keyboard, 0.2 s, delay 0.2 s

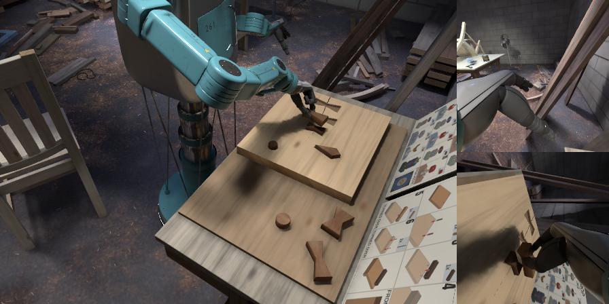R 269 690 880, 46 82 -35, 61 0 79, 3, tips 16 34 124, 16 61 125, 7 45 63. L 236 648 1284, 64 77 3, -11 12 -99, 96, tips 15 12 123, 21 -106 124, 4 -106 125. Base. Camera 793, 0 70 71, 100 1 0

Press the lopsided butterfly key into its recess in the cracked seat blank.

R> d14 f11 w13 q1 x3
